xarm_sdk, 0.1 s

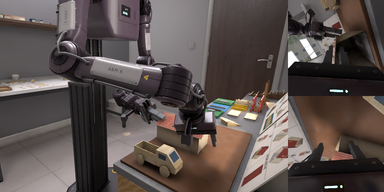R 490 -158 63, 18 53 -83, -97 -3 -23, 70. L 337 -94 90, 91 -40 -11, 12 49 -86, 16. Base. Camera 533 -703 338, -40 88 -24, 91 42 3
right.set_servo_cartesian([490.1, -157.6, 62.6, -164.5, 30.4, -80.1])
right.set_gripper_position(539)
left.set_servo_cartesian([336.7, -93.9, 90.5, -97.0, 29.5, -117.3])
left.set_gripper_position(122)
base.move(0.0, 0.0, 0.0)

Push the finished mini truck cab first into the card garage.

right.set_servo_cartesian([484.9, -171.5, 86.7, -161.8, 27.1, -76.7])
left.set_servo_cartesian([314.1, -78.1, 94.7, -97.3, 29.3, -118.4])
left.set_gripper_position(145)
base.move(-0.1, 0.0, 0.0)
